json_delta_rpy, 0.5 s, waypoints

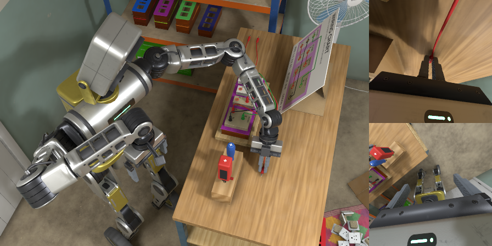R 330 -91 403, 0 0 -100, 0 -100 0, 110. L 496 285 22, 23 -45 -86, 90 43 1, 10. Base. Camera 878 -436 1505, -42 39 -82, 75 66 -7

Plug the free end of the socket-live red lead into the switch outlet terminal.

{"right": {"position": {"x": -1.0, "y": -0.1, "z": 0.8}}, "left": {"position": {"x": -13.6, "y": 19.3, "z": 73.4}, "rotation": {"roll": 5.1, "pitch": -14.0, "yaw": -16.3}, "grip": 0.00}}
